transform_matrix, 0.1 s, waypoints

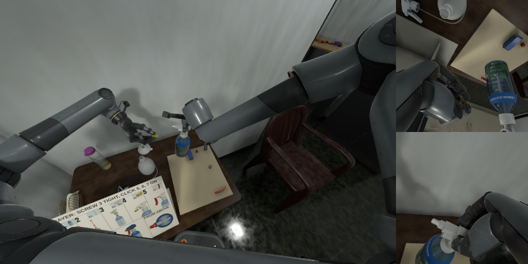R 528 106 371, 1 25 -97, 100 2 2, 12, tips 17 32 124, 25 60 125, 6 61 124, -13 55 121. L 493 255 343, -2 -99 -14, 43 -13 90, 2, tips 17 -38 123, 24 -56 124, 6 -57 124, -14 -42 56. Base. Head 6 49. Camera 128 8 803, 66 7 -75, 10 -100 0
right matrix: -0.019 1.000 0.011 0.528 0.969 0.016 0.248 0.106 0.248 0.016 -0.969 0.371; gripper: 0.012; thumb: 0.017 0.032 0.124; index: 0.025 0.060 0.125; middle: 0.006 0.061 0.124; ring: -0.013 0.055 0.121
left matrix: 0.905 0.425 -0.024 0.493 0.036 -0.132 -0.991 0.255 -0.424 0.895 -0.135 0.343; gripper: 0.002; thumb: 0.017 -0.038 0.123; index: 0.024 -0.056 0.124; middle: 0.006 -0.057 0.124; ring: -0.014 -0.042 0.056
base: 0.000 0.000 0.000
head: 0.100 0.849

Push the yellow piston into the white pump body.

right matrix: -0.020 1.000 0.012 0.528 0.971 0.016 0.239 0.106 0.238 0.017 -0.971 0.372; gripper: 0.001; thumb: 0.020 0.052 0.116; index: 0.024 0.047 0.120; middle: 0.006 0.051 0.120; ring: -0.014 0.055 0.121
left matrix: 0.746 0.665 0.033 0.509 0.073 -0.033 -0.997 0.257 -0.661 0.746 -0.073 0.365; gripper: 0.000; thumb: 0.018 -0.051 0.119; index: 0.023 -0.050 0.122; middle: 0.006 -0.051 0.122; ring: -0.013 -0.041 0.057
head: 0.116 0.837
